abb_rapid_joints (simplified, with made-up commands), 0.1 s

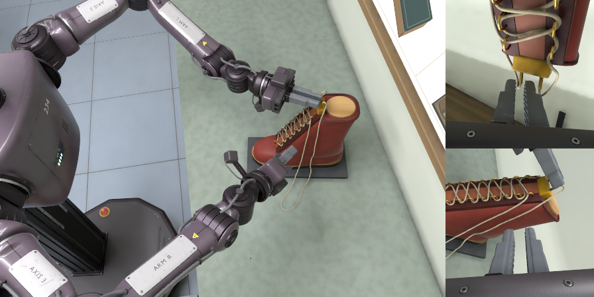R joints 98 44 -114 95 1 1 28, 670 -22 258, 61 73 -31, 49 -4 87, 12. L joints 96 42 -120 88 25 -19 -85, 745 98 299, 89 -46 1, 46 89 0, 9. Torso joints 713. Base. Camera 565 -500 1103, -5 51 -86, 100 -3 -8
T_ROB_R: MoveAbsJ [98.0,43.8,-113.8,94.7,1.0,1.0,27.6], v10, fine, tool0;
T_ROB_R: g_MoveTo 12.1;
T_ROB_L: MoveAbsJ [95.9,41.7,-120.5,88.3,25.4,-19.4,-84.9], v10, fine, tool0;
T_ROB_L: g_MoveTo 9.4;
Set_torso [712.8];
Set_base [0.0,0.0,0.0];

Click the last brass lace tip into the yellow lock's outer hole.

T_ROB_R: MoveAbsJ [98.8,46.2,-113.9,97.0,0.5,1.1,27.1], v100, fine, tool0;
T_ROB_R: g_MoveTo 50.1;
T_ROB_L: MoveAbsJ [96.3,44.6,-121.2,92.1,26.4,-19.8,-86.5], v200, fine, tool0;
T_ROB_L: g_MoveTo 9.7;
Set_base [0.1,0.0,0.0];
